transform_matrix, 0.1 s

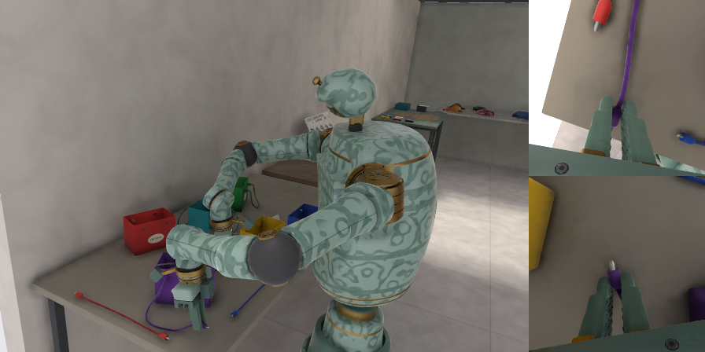R 409 -36 43, -16 0 -99, 0 100 0, 10. L 462 247 45, -15 6 -99, -31 -95 -1, 11. Base. Camera 367 1050 688, -5 -95 -31, -100 3 6
right matrix: -0.987 -0.001 -0.161 0.409 -0.002 1.000 0.002 -0.036 0.161 0.002 -0.987 0.043; gripper: 0.010
left matrix: 0.939 -0.312 -0.147 0.462 -0.307 -0.950 0.057 0.247 -0.157 -0.009 -0.987 0.045; gripper: 0.011
base: 0.000 0.000 0.000

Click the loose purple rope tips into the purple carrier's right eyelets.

right matrix: -0.947 0.283 -0.155 0.426 0.279 0.959 0.048 -0.031 0.162 0.002 -0.987 0.056; gripper: 0.000
left matrix: 0.987 0.014 -0.158 0.472 0.015 -1.000 0.006 0.234 -0.158 -0.009 -0.987 0.057; gripper: 0.000
